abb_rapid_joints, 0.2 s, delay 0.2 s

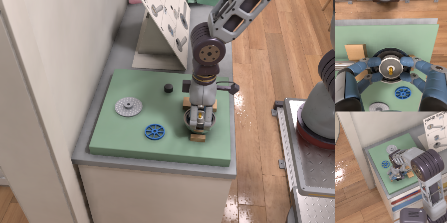R joints -8 14 134 0 33 -82, 656 55 64, -1 0 -100, -1 100 0, 36, tips 19 -27 130, 18 26 130, -18 26 130, -18 -26 130. Torso joints 391. Camera 686 746 785, 6 -70 -71, -99 -10 2
MoveAbsJ [-8.5,13.9,134.1,0.4,32.5,-82.3], vmax, fine, tool0;
g_MoveTo 36.2;
Set_thumb [18.7,-26.5,130.2];
Set_index [18.4,25.7,129.9];
Set_middle [-18.4,25.7,129.7];
Set_ring [-18.4,-26.2,130.4];
Set_torso [391.4];

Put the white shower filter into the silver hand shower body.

g_MoveTo 36.6;
Set_thumb [18.8,-27.6,130.2];
Set_index [18.4,26.6,130.1];
Set_middle [-18.4,26.7,130.0];
Set_ring [-18.4,-27.3,130.5];
